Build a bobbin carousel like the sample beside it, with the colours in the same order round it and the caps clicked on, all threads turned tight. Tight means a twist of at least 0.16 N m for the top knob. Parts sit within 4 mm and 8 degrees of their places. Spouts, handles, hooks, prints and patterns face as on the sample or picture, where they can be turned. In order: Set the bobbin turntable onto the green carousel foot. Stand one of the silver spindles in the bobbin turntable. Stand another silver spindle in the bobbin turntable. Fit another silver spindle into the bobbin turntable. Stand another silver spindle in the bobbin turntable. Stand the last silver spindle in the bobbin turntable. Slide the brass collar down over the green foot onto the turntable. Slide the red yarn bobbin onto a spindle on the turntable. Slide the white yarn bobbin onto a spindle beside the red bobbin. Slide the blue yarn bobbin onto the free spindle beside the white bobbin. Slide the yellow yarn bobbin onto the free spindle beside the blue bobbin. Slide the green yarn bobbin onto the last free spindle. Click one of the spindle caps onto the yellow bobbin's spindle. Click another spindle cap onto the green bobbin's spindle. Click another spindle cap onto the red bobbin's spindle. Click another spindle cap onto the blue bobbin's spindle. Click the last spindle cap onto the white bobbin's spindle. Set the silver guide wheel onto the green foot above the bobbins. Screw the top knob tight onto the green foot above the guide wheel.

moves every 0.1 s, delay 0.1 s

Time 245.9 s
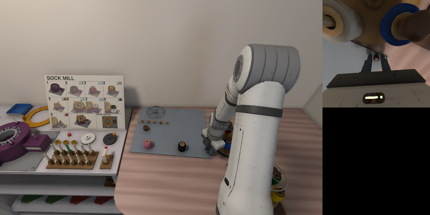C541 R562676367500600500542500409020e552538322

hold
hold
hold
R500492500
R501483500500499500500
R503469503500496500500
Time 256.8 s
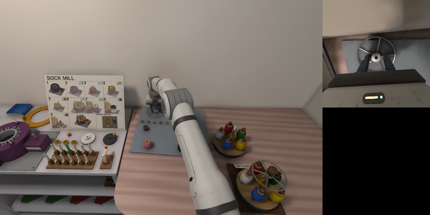C541 R492674445500599511600500497037e514585354

hold
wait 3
R501493499
R505485497
R517477489500499500500
R529473481500498500500
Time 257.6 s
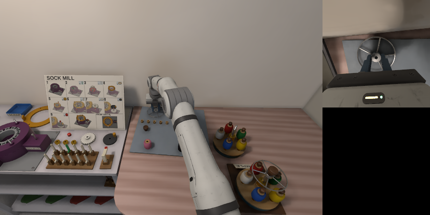C541 R493672444501599511600500497028e515583353

R539472475500497500500
R543475472500497500500
R545478471499497500500
R545479471499497500500
R545479471499496500500
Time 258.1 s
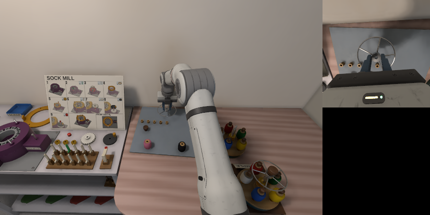C541 R512659432500599511600500502028e525560343

R545480470500496500500
R546480471500496500500
R546480471500497500500
R545480471499497500500
R545480471499496499500
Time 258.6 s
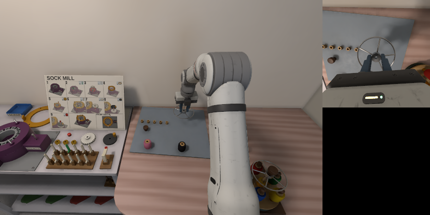C541 R536649417498599511600501508028e538543331

R545480471499496499500
R545480471500496500500
R545480471500496500500
R546480471500497500500
R546481471499497499500
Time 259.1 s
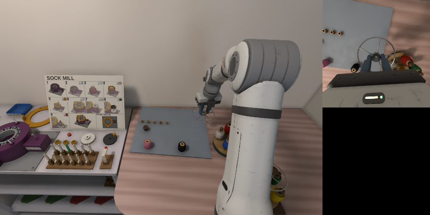C541 R559639401498599511599501516028e548533317

R546481472499497499500
R545483472500497500500
R544486472500497500500
R537492476500497500500
R528497482
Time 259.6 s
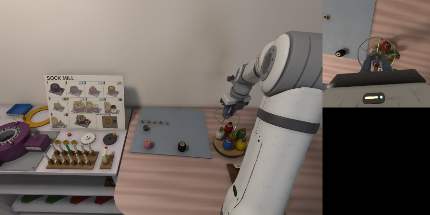C541 R583630386497599511598501521028e555527305

R517502490
R508504495
hold
R500501500
hold
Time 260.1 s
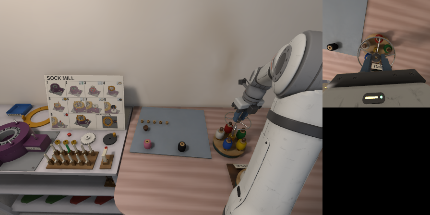C541 R591631381497599510597500522028e558527302

R500500500
hold
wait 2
R500506497
R500512494
R500515494
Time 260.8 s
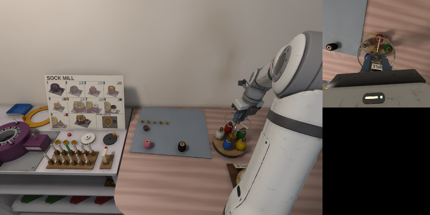C541 R591633380497599510597500522028e558527303

R500514496
R500516499
R500518500
R500515500
R500509499
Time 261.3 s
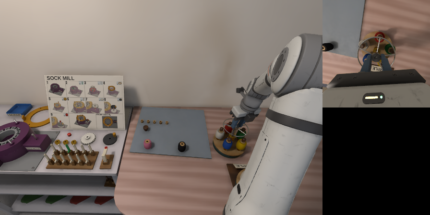C541 R591641379497599510597501522028e560529305

R500504499
hold
hold
R500502500499499500513
hold
R500502500500500500500
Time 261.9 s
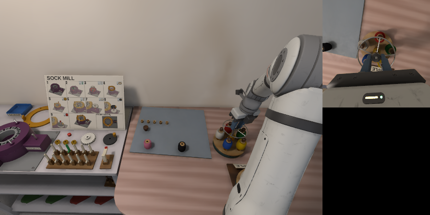C541 R591643379497599510597500523029e560529307

hold
hold
hold
hold
hold
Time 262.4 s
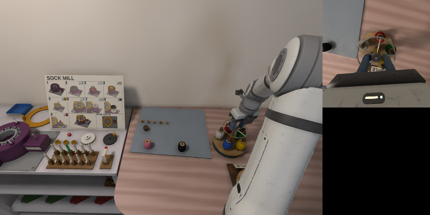C541 R591643379497599510597500523041e560529307

hold
hold
R500492500500500500503
R498483500500499500503
R488473503500497500503
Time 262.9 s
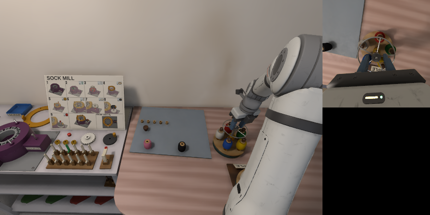C541 R591641379497599510597500523041e560529306

R475470506499494500500
R460480509499489500500
R450495511499485499500
R446508512498483499500
R446514512498483500500
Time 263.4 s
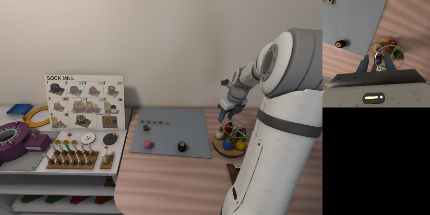C541 R573633383497600509592499540044e552526303

R447518512499482500500
R447519512499482500500
R447518512499481500500
R447519512499481500500
R448518512499481499500
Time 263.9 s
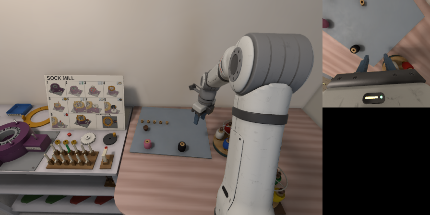C541 R546642390496600504574500568044e543529311

R447518511499481499500
R448518511499480499500
R448519512500480499500
R448519512500481499500
R447518512500482499500
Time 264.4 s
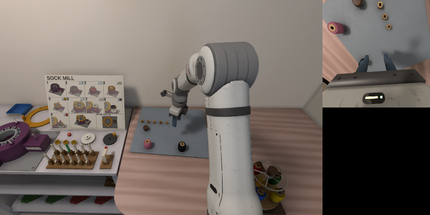C541 R518652396498600501546500589044e531536321

R448518512500482499500
R448518512500482500500
R449518512499483500500
R451517512500485499500
R458515510500488499500
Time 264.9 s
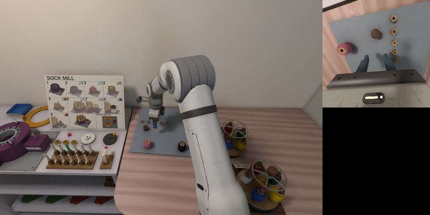C541 R491661403499600500516501599044e517547331

R468512507500491500500
R480507505500495500500
R489503503
hold
R499500500
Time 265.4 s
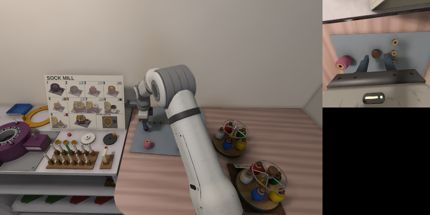C541 R479666406500600499505501600044e508555335

hold
R500500500500499500500
hold
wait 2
R500503499
R499507499
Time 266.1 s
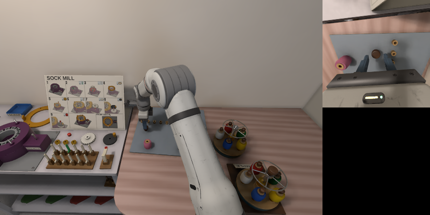C541 R479666406500600500504500600044e508555335

R499513499
R500516500
R500515499
R500509500
R500504500
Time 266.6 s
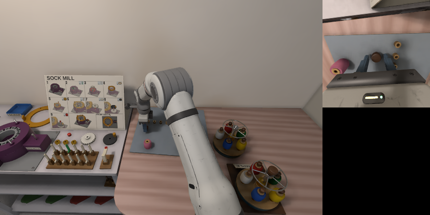C541 R478672405500600499504501600044e507558337

hold
hold
hold
R500500500500500500482
hold
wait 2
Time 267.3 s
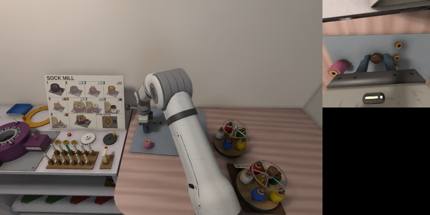C541 R478673406500600500504500600039e507559338

R500499499
hold
hold
R500500500
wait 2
R501493500
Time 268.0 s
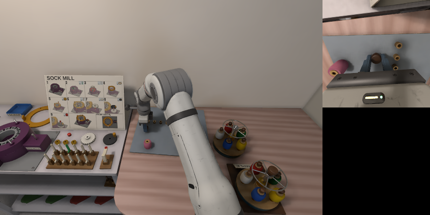C541 R478673405500600500504500600029e507559337

R505485499
R519478495500497500500
R533475492500495500500
R544475490500493500500
R549477489500492500500
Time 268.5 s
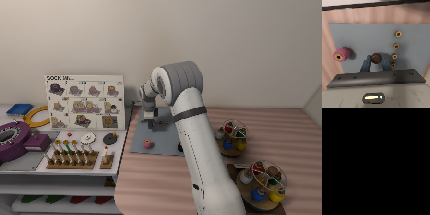C541 R488664403500600500499500600029e511552334

R551479488500491500500
R551480487500491500500
R551481487499490500500
R551482488499490499500
R552482488500489499500
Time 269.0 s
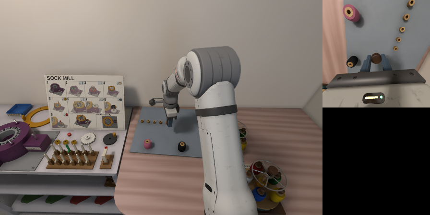C541 R514654397499600500482500598029e526540325

R551481488500489500500
R551481488500490500500
R552482488500490499500
R552482488500489499500
R551482488499489500500
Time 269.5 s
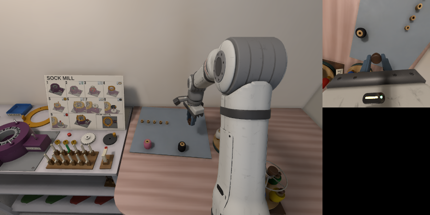C541 R541644390500600500464500593029e539532316

R551482488499490500500
R551482488500490499500
R552482488500490499500
R552482488500490500500
R551484489500491500500
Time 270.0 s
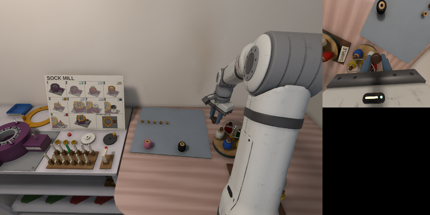C541 R568635384500600500447500585029e549528308

R549485489500492499500
R541489490500493499500
R532494492500495500500
R519498495
R509501498499499500500
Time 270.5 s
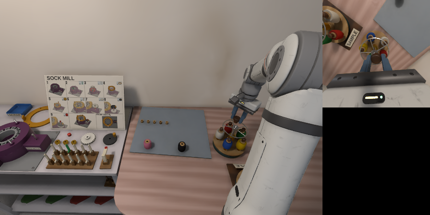C541 R589629379500600500437500578029e556527304

R503502500
hold
hold
hold
hold
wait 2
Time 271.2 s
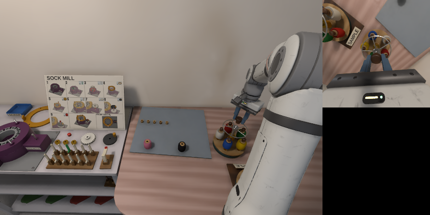C541 R591630379500600499437500577029e558528304

R500507500
R501513501
R501515501
R501513500
R500510499
R500508499
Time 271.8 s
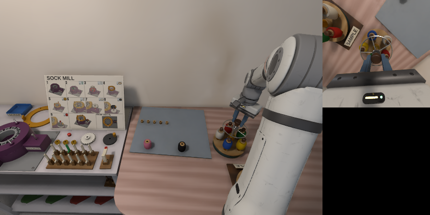C541 R591635379500600499437500577029e559529307

R500505500
R499503499500500500500
hold
hold
R499503499500522500500
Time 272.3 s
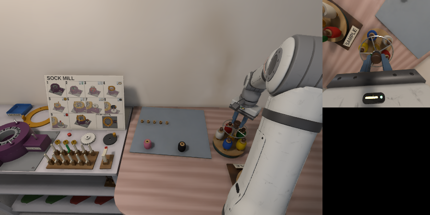C541 R591637379500600500437500577029e559529308

R499503499500545500500
R499503499500556500500
R499503499500556500500
R499503499500556500500
R499503499500557500500
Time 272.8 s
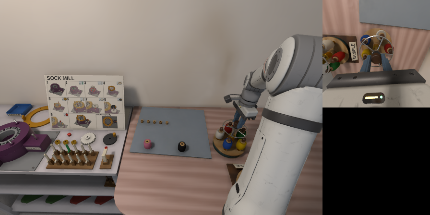C541 R591637379500600500501500600029e559529307

R499503498500557500500
R499503498500557500500
R499503498500557500500
R499503498500557500500
R499503498500557500500
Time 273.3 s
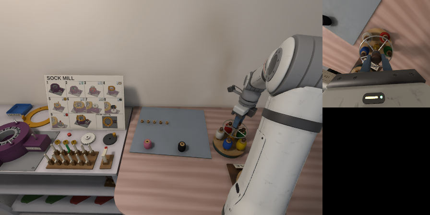C541 R591637379500600500585500552029e559529307

R499503498500557500500
R499503498500557500500
R498503498500557500500
R498503498499557500500
R498503498499557501500
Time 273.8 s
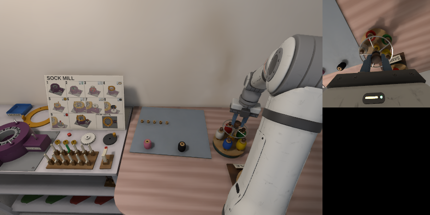C541 R591637379500600501590500456029e559529307

R498503498500557501500
R498503499500557500500
R498503499500557501500
R498503499500557501500
R498503499500557501500
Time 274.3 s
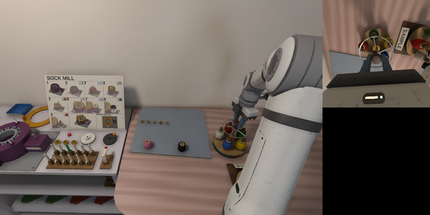C541 R591637379501600500510500401029e559529307

R498503499500556500500
R498503499500557500500
R498503499500557500500
R498503500500557500500
R499503500501557500500
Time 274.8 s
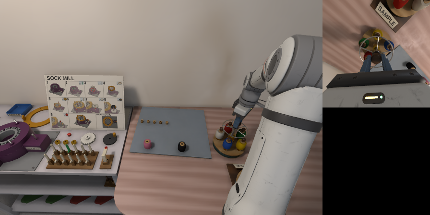C541 R591637379500600500421500438029e559530308

R499503500501557500500
R499503500500553500500
R499503500500534500500
R499503500500514500500
hold
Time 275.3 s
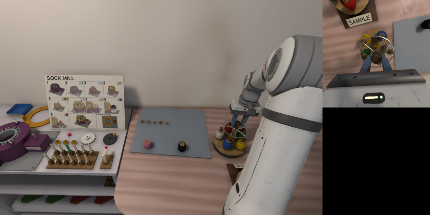C541 R591637379500600500402500522029e559530308

hold
R499502500500500500510
R499501500
hold
hold
hold
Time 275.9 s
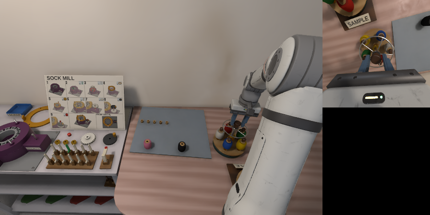C541 R591638379500600500403500524039e559530307

hold
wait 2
R500500499500478500500
R500500499500456500500
R500500500500446500500
R500500500499445500500
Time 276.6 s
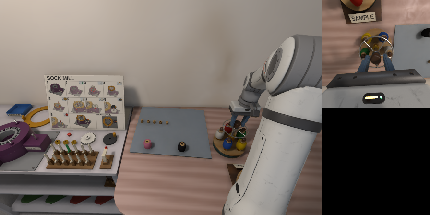C541 R591638379500600500400500495039e559529307

R500500500499445500500
R500500500500445501500
R500500500500445501500
R500500500500445500500
R500500500500445500500
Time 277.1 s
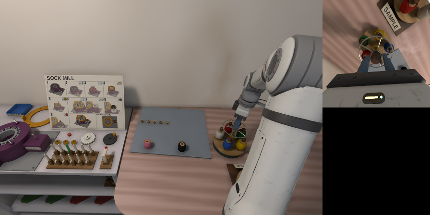C541 R591638379500600500449500414039e559530308

R500499500500445500500
R500499500500445500500
R500500500500445500500
R500500500500445500500
R500500499499445500500
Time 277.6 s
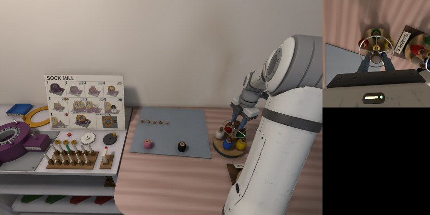C541 R591638379500600500544500410039e559529307

R500500499499444500500
R500500500500444501500
R500500500500445501500
R500500500500445500500
R500500500500445500500
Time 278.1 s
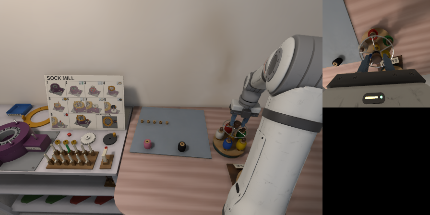C541 R591638379499600500599501488039e559530308

R500500500500445500500
R500500500500445500500
R500499500500445500500
R500499500500445500500
R500500500500445500500
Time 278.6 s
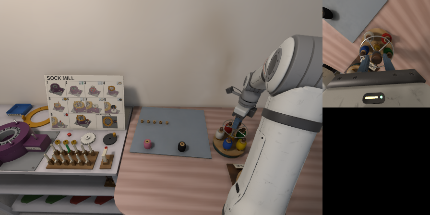C541 R591638379500600500565500576039e559530308

R500500500500445500500
R500500500500445500500
R500500500500445500500
R500500499500445500500
R500500500500445500500
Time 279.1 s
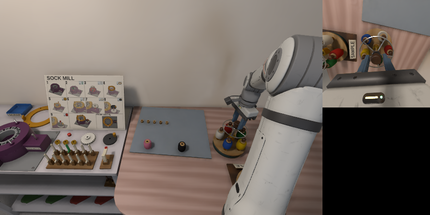C541 R591638379500600500472500596039e559530308

R500499500500448500500
R500500500500467500500
R500500500500487500500
hold
hold
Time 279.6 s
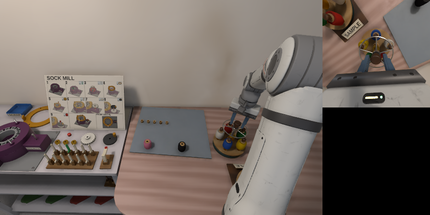C541 R591638379500600500417500556039e559530308

R500500499500500500487
hold
hold
hold
hold
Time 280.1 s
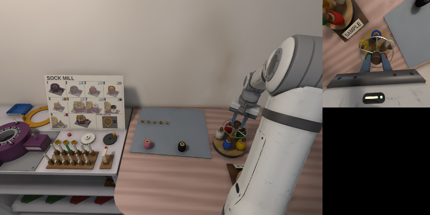C541 R591638379500600500417500556029e559530307

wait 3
R500500501500522500500
R500500501500544500500
R500500500500555500500
R500500500500555500500
R500500500500555500500
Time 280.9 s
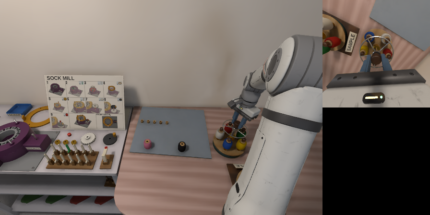C541 R591638379500600500463500593029e559530308

R500500500500555500500
R500500499500556500500
R500500499500556500500
R500500499500555499500
R500500499500555499500
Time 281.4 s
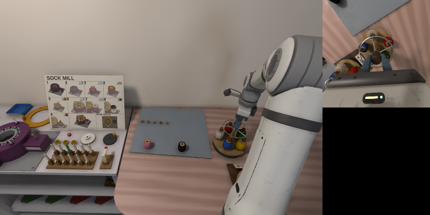C541 R591638379500600500557500582029e559530308

R500500498500555500500
R500500498500555500500
R500500498500555500500
R499500498500555500500
R499500498500556499500
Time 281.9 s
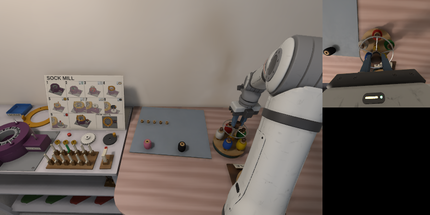C541 R591638379500600500600500498029e559530308

R499500498500556500500
R498500498499555500500
R498500498499555500500
R498500498500555500500
R498500498500555500500
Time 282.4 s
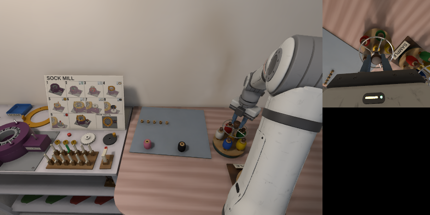C541 R591638379500600500553500415029e559530308

R498500499500555500500
R497500499500555501500
R497500499500555501500
R497500499500556500500
R497500500500556500500
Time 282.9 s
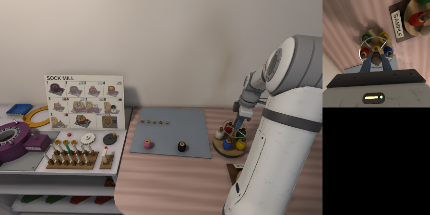C541 R591638379500600500458500409029e559530308

R498500500500555500500
R498500500501555500500
R498500500501555500500
R498500501501555500500
R499499501500551500500
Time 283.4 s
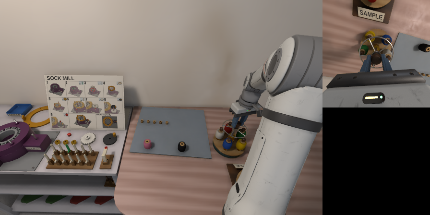C541 R591638379500600500401500486029e559530308

R499499501500533500500
hold
R499499501501503500500
hold
hold
